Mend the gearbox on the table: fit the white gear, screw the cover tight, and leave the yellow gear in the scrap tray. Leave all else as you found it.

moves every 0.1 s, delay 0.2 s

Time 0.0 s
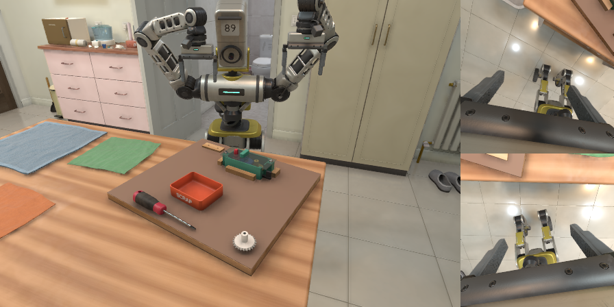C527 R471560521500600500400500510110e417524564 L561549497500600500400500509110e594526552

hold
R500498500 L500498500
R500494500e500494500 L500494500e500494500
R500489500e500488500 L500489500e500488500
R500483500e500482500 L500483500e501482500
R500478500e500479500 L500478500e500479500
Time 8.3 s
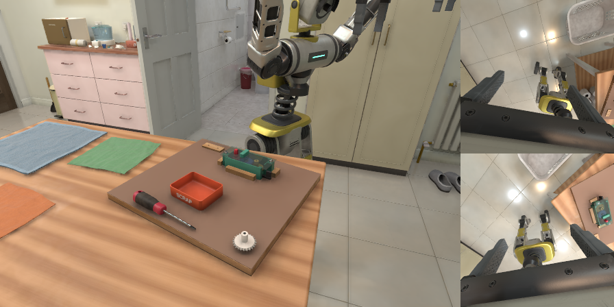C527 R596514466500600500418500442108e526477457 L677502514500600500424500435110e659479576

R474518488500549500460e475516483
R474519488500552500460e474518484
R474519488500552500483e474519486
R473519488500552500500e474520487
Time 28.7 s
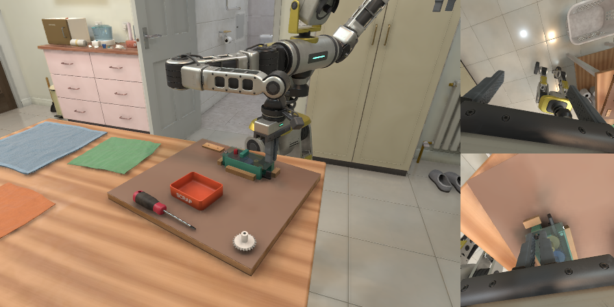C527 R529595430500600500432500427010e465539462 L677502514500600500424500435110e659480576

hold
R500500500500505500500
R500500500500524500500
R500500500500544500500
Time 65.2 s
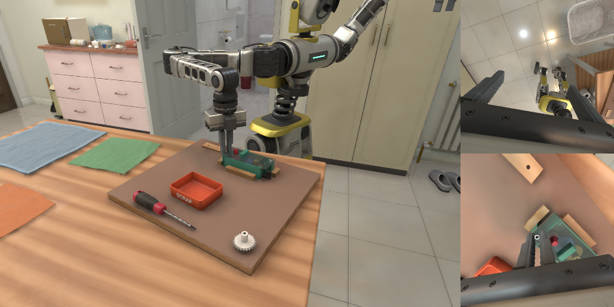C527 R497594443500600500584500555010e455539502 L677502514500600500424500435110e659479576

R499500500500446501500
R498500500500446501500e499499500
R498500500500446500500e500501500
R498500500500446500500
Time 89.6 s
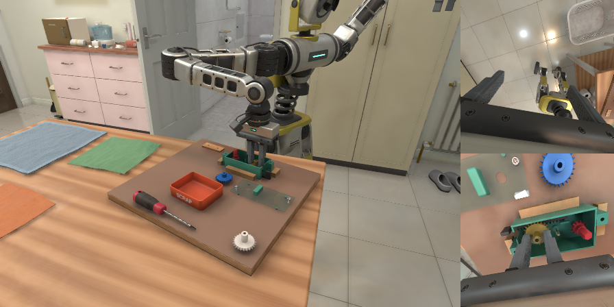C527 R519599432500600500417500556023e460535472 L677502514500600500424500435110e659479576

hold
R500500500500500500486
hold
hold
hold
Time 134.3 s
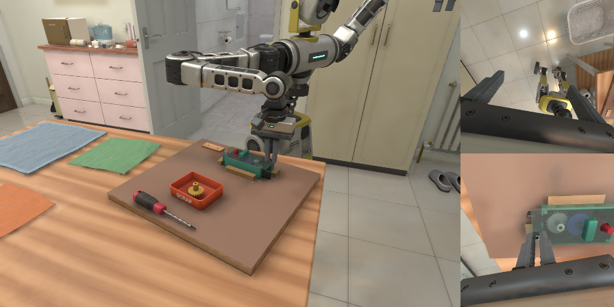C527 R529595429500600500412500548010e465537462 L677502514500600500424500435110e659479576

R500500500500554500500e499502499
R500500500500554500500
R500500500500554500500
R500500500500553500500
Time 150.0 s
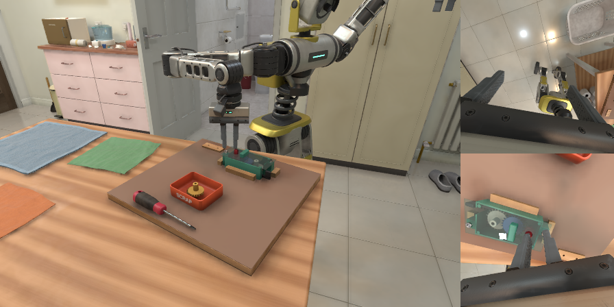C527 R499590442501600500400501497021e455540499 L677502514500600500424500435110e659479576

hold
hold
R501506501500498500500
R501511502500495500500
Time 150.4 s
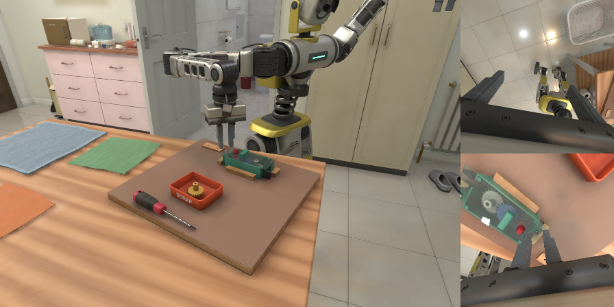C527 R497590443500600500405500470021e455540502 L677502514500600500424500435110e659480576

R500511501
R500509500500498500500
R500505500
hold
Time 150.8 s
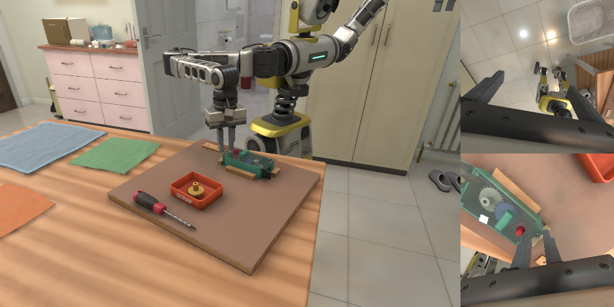C527 R497594443500600500406500465021e455540502 L677502514500600500424500435110e659480576

hold
R500500500500500500487
hold
hold
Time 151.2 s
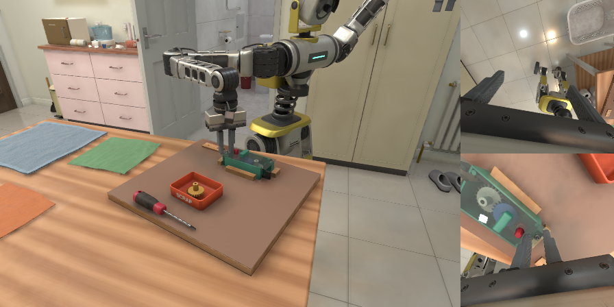C527 R497595444500600500406500465021e455540502 L677502514500600500424500435110e659480576

hold
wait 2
R500500500500504500500
R500500500500523500500e501504499
R500500500500543500500
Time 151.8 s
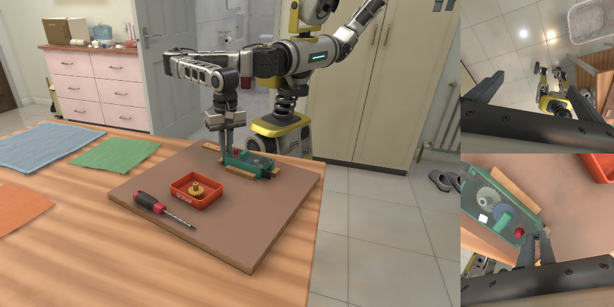C527 R497595444500600500406500467010e455540502 L677502514500600500424500435110e659480576

R500500500500553500500e500500500
R500500500500555500500e500501500
R500500500500556500500e501504499
R500500500500556500500
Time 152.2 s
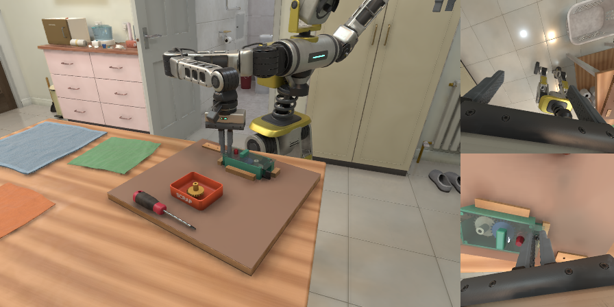C527 R497595444500600500407500536010e455541502 L677502514500600500424500435110e659480576

R500500500500556500500e500501500
R500500500500555500500
R500500500500555500500e500502500
R500500500500555500500
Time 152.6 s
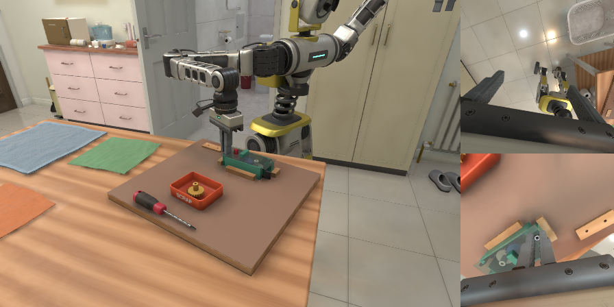C527 R497595443500600500462500593010e455541502 L677502514500600500424500435110e659479576

R500500500500556500500e500503500
R500500500500556500500
R500500500500556500500e500503500
R500500500500555500500
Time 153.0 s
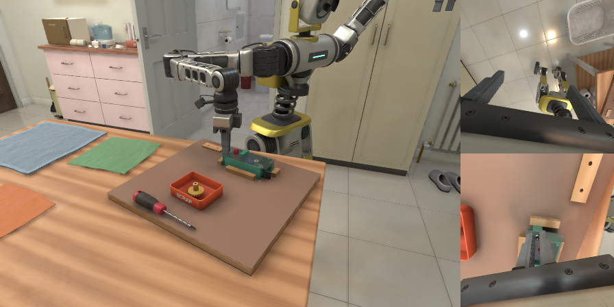C527 R497595443500600500532500595010e455542502 L677502514500600500424500435110e659479576

R500500500500555500500e500503500
R500500500500555500500
R500500500500556500500e500503500
R500500500500556500500
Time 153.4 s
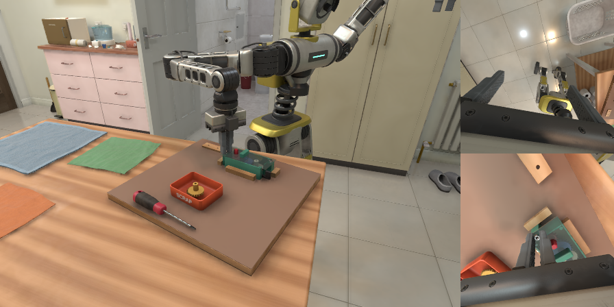C527 R497595443500600500591500542010e455542502 L677502514500600500424500435110e659479576

R500500500500555500500e500503500
R500500500500555500500
R500500500500556500500e500503500
R500500500500556500500
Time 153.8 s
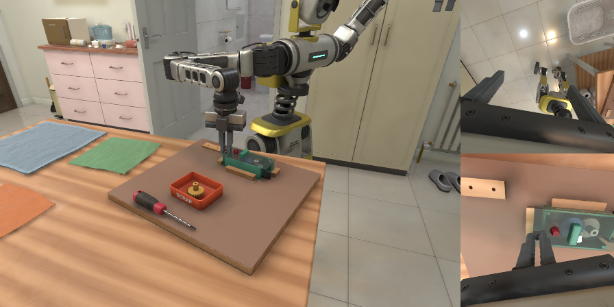C527 R497595443500600500593500462010e455543502 L677502514500600500424500435110e659479576

R500500500500555500500e500503500
R500500500500551500500
R500500500500533500500
R500500500500513500500
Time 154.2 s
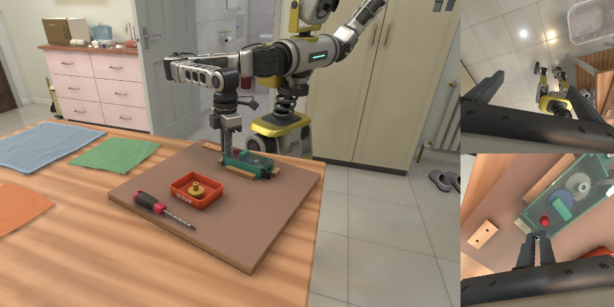C527 R497595443500600500537500407010e455544502 L677502514500600500424500435110e659479576

hold
hold
R500500500500500500508
Re500505501
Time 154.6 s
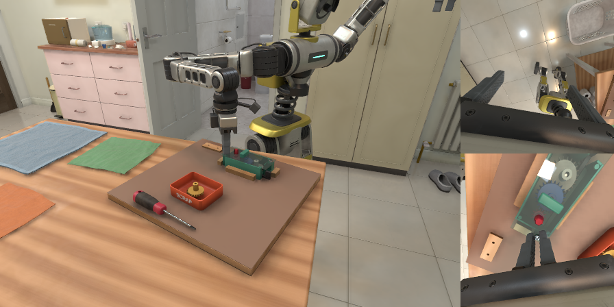C527 R497595443500600500517500401010e455544502 L677502514500600500424500435110e659479576

hold
hold
R500500500500496500500
R500500500500477500500
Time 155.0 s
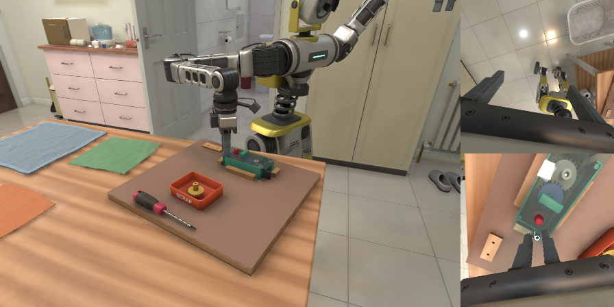C527 R497595443500600500517500401018e455545502 L677502514500600500424500435110e659479576

R500500500500456500500e500498500
R500500500500446500500
R500500500500444500500e500499500
R500500500500444500500
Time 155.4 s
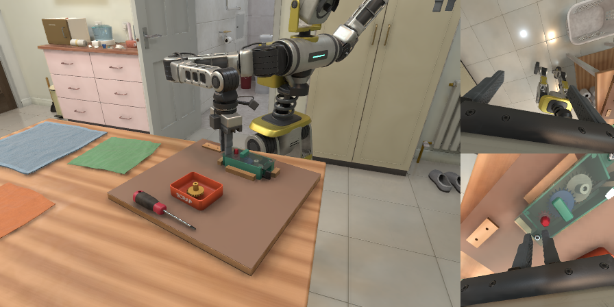C527 R497595443500600500564500424018e455544502 L677502514500600500424500435110e659479576

R500500500500444500500e500499500
R500500500500444500500
R500500500500444500500e500499500
R500500500500443500500
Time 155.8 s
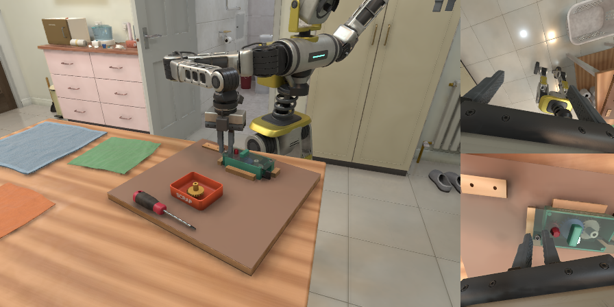C527 R497595443500600500600500495018e455543502 L677502514500600500424500435110e659479576

R501500500500443500500e500499499
R500500500500444500500
R500500500500444500500e500501501
R500500500500444500500
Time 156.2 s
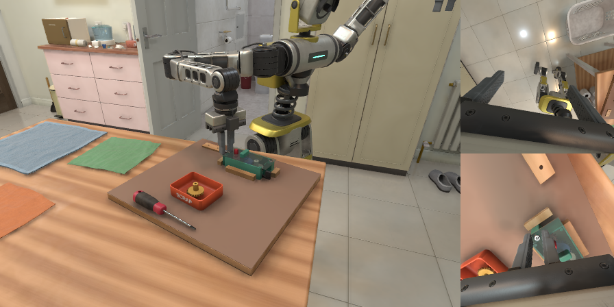C527 R497595443500600500577500563018e455542502 L677502514500600500424500435110e659479576

R500500500500444500500e500499500
R500501500500444500500
R500500500500444500500e500499500
R499500500500444500500
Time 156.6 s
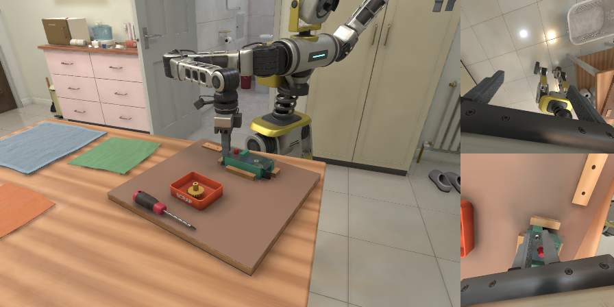C527 R497595443500600500506500600018e455541502 L677502514500600500424500435110e659479576

R500500500500444500500e500499500
R500500500500444500500e500500500
R500500500500444500500
R500500500500444500500e501499498
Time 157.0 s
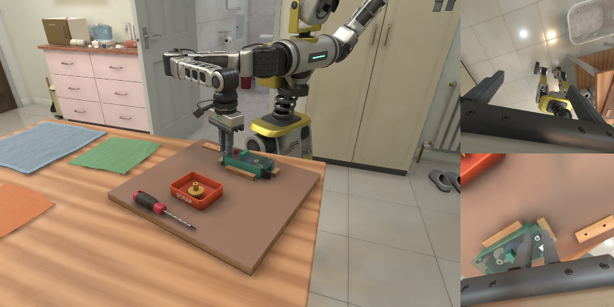C527 R497595443500600500424500565018e455541502 L677502514500600500424500435110e659480576

R500500500500447500500
R500500500500466500500
hold
hold
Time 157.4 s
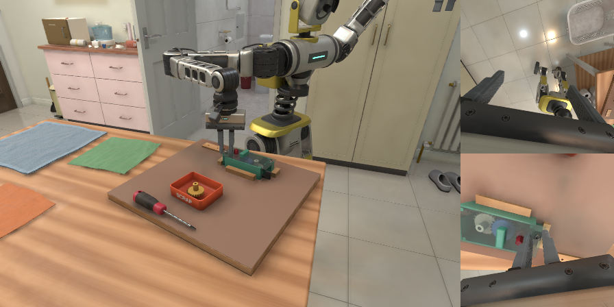C527 R497595443500600500400500501018e455540502 L677502514500600500424500435110e659480576

hold
R500500500500500500490
hold
hold
hold
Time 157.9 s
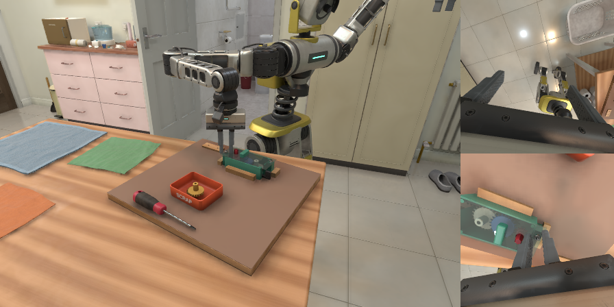C527 R497595443500600500400500499010e455540502 L677502514500600500424500435110e659480576

R500500500500512500500e501505499
R500500500500534500500
R500500500500550500500e500500500
R500500500500555500500e500502500
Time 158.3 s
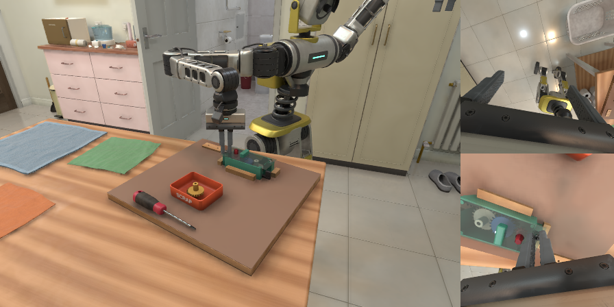C527 R497595443500600500401500512010e455540502 L677502514500600500424500435110e659479576

R500500500500555500500
R500500500500555500500e500503501
R500500500500556500500
R500500500500556500500e500502500
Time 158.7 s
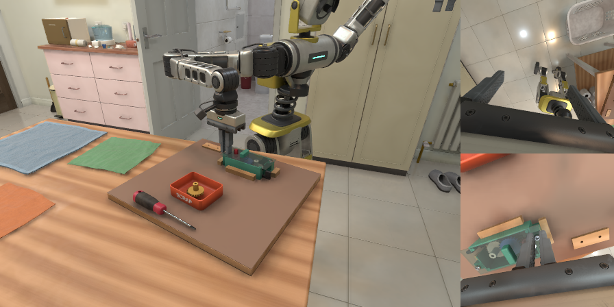C527 R497595443500600500440500580010e455541502 L677502514500600500424500435110e659479576

R500500500500555500500
R500500500500555500500e500503500
R500500500500556500500
R500500500500556500500e500502500
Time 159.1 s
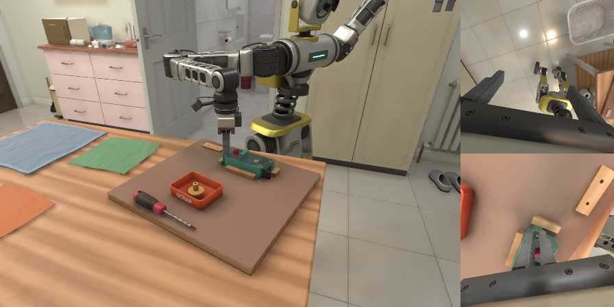C527 R497595443500600500517500599010e455542502 L677502514500600500424500435110e659479576

R500500500500555500500
R500500500500555500500e500502500
R500500500500556500500e500503500
R500500500500556500500e500505501
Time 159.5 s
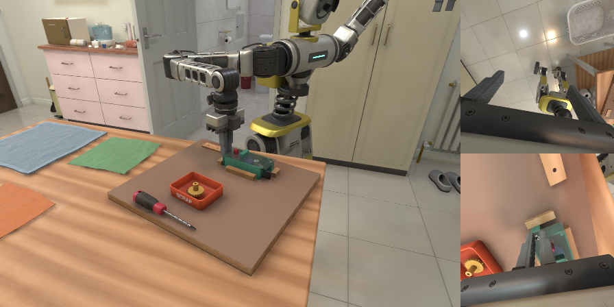C527 R497595443500600500577500564010e455542502 L677502514500600500424500435110e659479576

R500500500500555500500
R500500500500555500500e500502500
R500500500500556500500
R500500500500556500500e500503500
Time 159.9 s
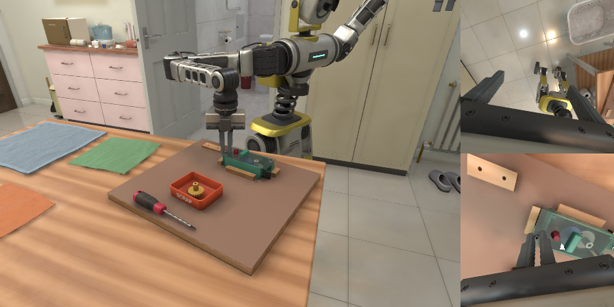C527 R497595443500600500597500478010e455543502 L677502514500600500424500435110e659479576

R500500500500555500500
R500500500500556500500e500502500
R500500500500556500500e501505499
R500500500500556500500
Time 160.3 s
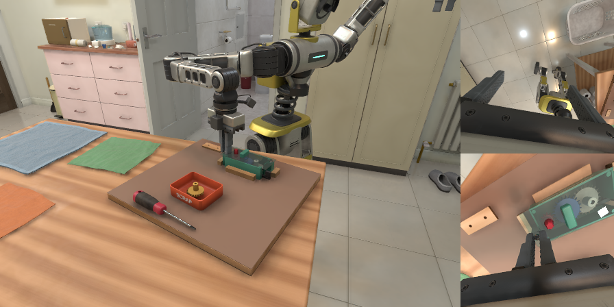C527 R497595443500600500551500414010e455544502 L677502514500600500424500435110e659479576

R500500500500544500500
R500500500500522500500
hold
hold
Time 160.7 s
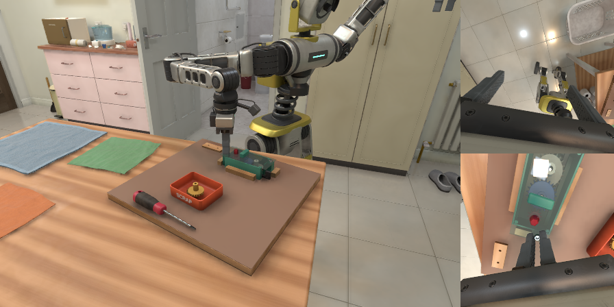C527 R497595443500600500484500401010e455544502 L677502514500600500424500435110e659479576

R500500500500500500509
hold
R500500500500496500500e500502500
R500500500500477500500e500502500
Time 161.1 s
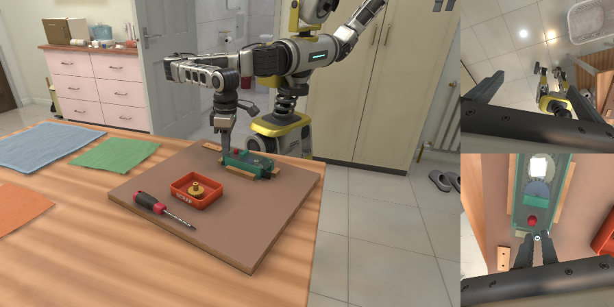C527 R497595443500600500482500402018e455544502 L677502514500600500424500435110e659479576

R500500500500457500500
R500500500500447500500e500499500
R500500500500445500500
R500500500500445500500e500498500
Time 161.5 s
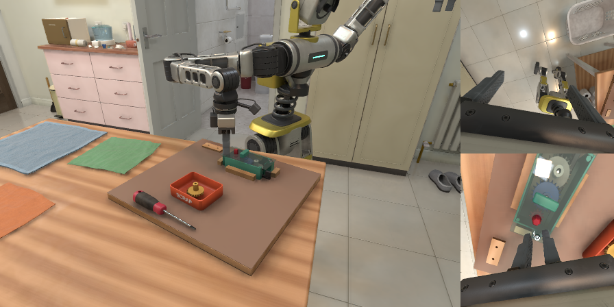C527 R497595443500600500524500403018e455544502 L677502514500600500424500435110e659479576

R500500500500444500500e500499500
R500500500500444500500
R500500500500445500500e500499500
R500500500500445500500
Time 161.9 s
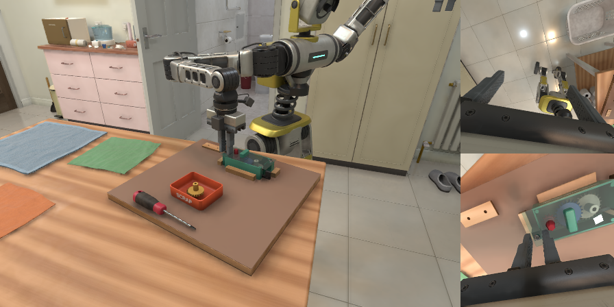C527 R497595443500600500582500443018e455543502 L677502514500600500424500435110e659479576

R500500500500445500500e499499502
R500500500500445500500
R500500500500445500500e500499500
R500500500500444500500
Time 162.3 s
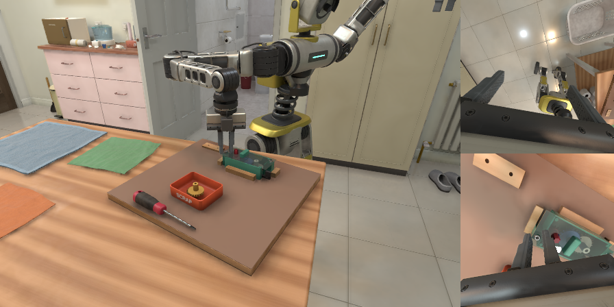C527 R497595444500600500598500520018e455542502 L677502514500600500424500435110e659479576

R500500500500444500500e500502501
R500500500500445500500
R500500500500445500500e500499500
R500500500500445500500
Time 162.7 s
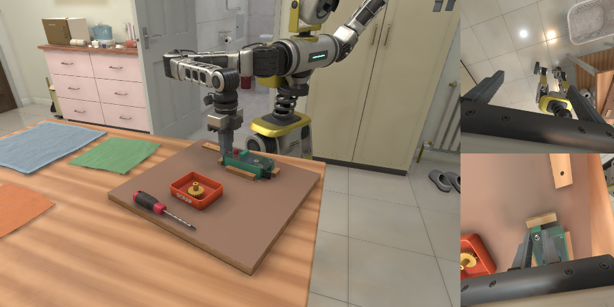C527 R497595443500600500544500590018e455542502 L677502514500600500424500435110e659479576

R500500500500445500500e500498500
R500500500500445500500e500499500
R500500500500444500500
R500500500501444500500e499499500
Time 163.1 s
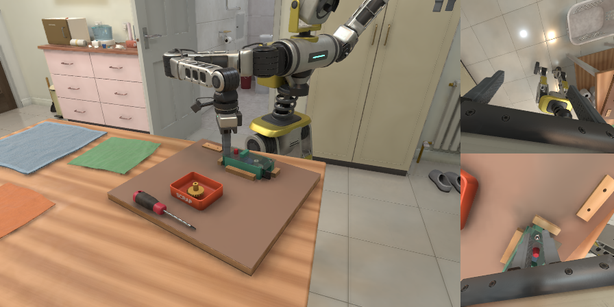C527 R497595443500600500465500594018e455541502 L677502514500600500424500435110e659480576

R500500500501445500500
R500500500500445500500e500502501
R500500500500448500500
R500501500500467500500
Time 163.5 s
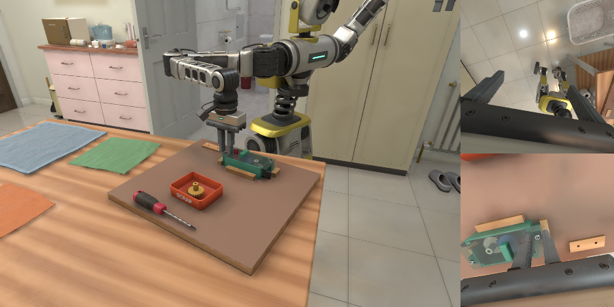C527 R497595443500600500408500539018e455541502 L677502514500600500424500435110e659479576

R500501500500488500500
hold
hold
R500500500500500500490
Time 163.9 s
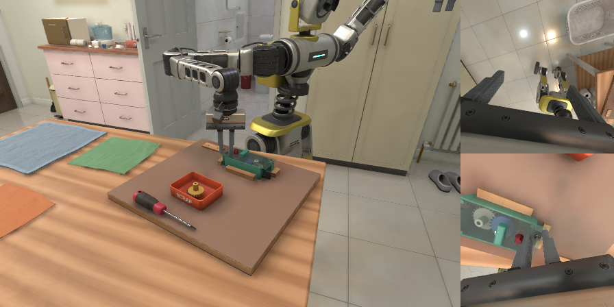C527 R497595444500600500400500500019e455540502 L677502514500600500424500435110e659479576

hold
hold
hold
R500500500500513500497
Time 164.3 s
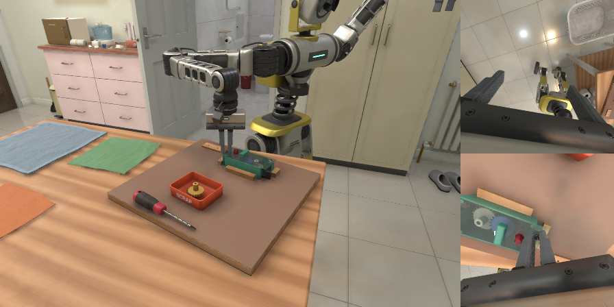C527 R497595444500600500400500500010e455540502 L677502514500600500424500435110e659479576

R500500500500534500500e500503500
R500500500500550500500
R500500500500555500500e500503500
R500500500500555500500
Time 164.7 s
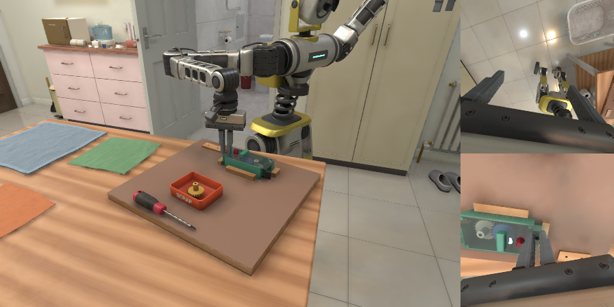C527 R497595444500600500405500532009e455540502 L677502514500600500424500435110e659479576

R500500500500555500500e500502500
R500500500500556500500e500502500
R500500500500556500500e500503500
R500500500500556500500
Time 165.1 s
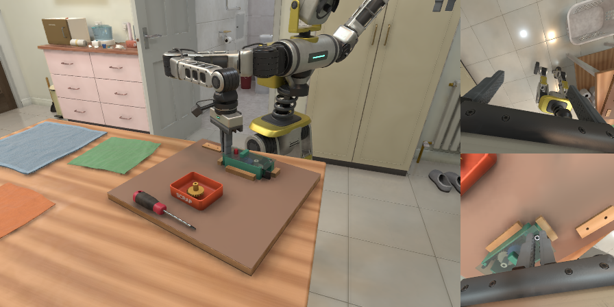C527 R497595443500600500458500591009e455541502 L677502514500600500424500435110e659479576

R500500500500556500500e500504501
R500500500500556500500
R500500500500556500500e500502500
R500500500500556500500
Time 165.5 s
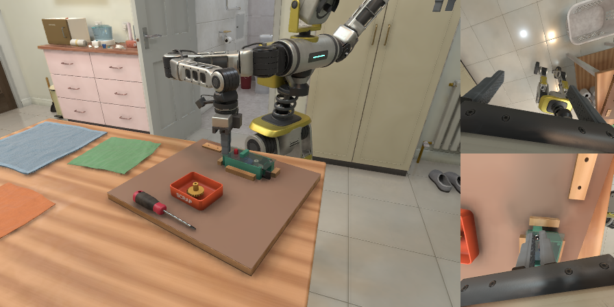C527 R497595443500600500538500593009e455542502 L677502514500600500424500435110e659479576

R500500500500556500500e500502500
R500500500500556500500
R500500500500555500500e500503500
R500500500500555500500e500503500
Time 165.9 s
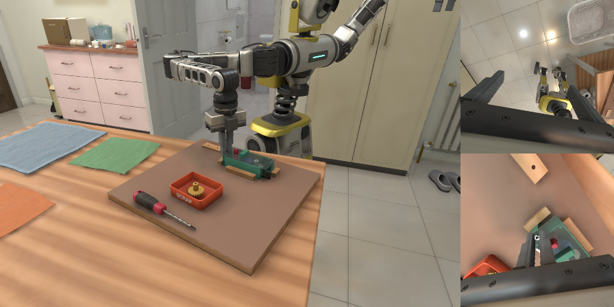C527 R497595443500600500597500526009e455542502 L677502514500600500424500435110e659479576

R500500500500556500500e500505501
R500500500500556500500
R500500500500556500500e500502500
R500500500500556500500
